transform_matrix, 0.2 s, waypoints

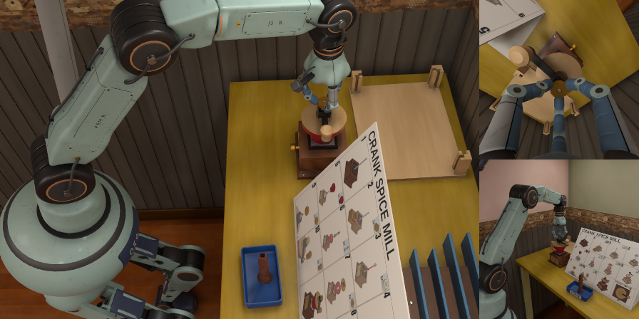R 493 230 1008, -1 0 -100, -35 94 0, 24, tips 0 -19 146, 17 10 146, -18 10 146. Base. Camera 484 -588 1925, -14 57 -81, 99 12 -8
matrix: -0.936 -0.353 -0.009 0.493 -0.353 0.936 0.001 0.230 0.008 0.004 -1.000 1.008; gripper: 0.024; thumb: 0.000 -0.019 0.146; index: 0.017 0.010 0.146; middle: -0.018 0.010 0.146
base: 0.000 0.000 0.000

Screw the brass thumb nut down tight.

matrix: -0.995 0.100 -0.007 0.493 0.100 0.995 -0.002 0.230 0.007 -0.003 -1.000 1.009; gripper: 0.009; thumb: 0.000 -0.009 0.142; index: 0.003 0.002 0.140; middle: -0.006 0.002 0.139
